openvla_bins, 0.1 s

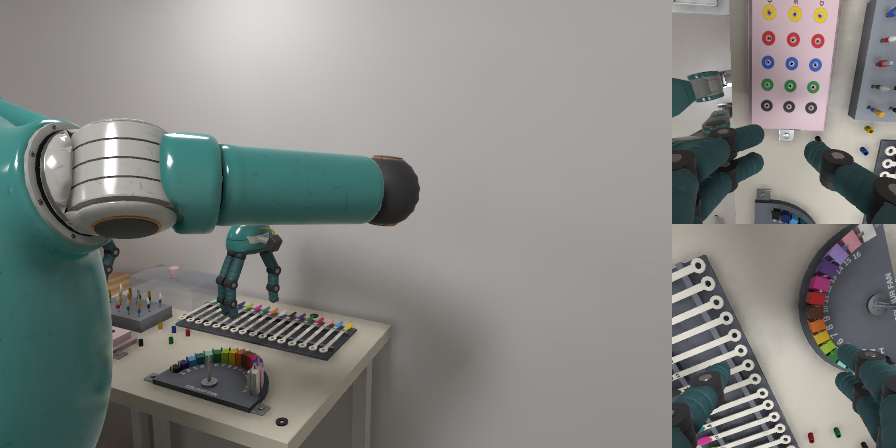R -152 134 960, -1 98 21, -69 15 -71, 81, tips 0 -50 152, 12 48 152, -12 47 152. L -443 103 966, -2 97 24, 42 -21 88, 29, tips 0 24 146, 12 -22 147, -12 -22 147. Base. Camera 474, 1 -97 -23

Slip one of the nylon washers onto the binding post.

128 128 128 128 128 128 255 128 126 127 128 131 127 128 132 127 128 128 128 128 128 128 59 128 128 128 128 128 128 128 128 128 128 128 128
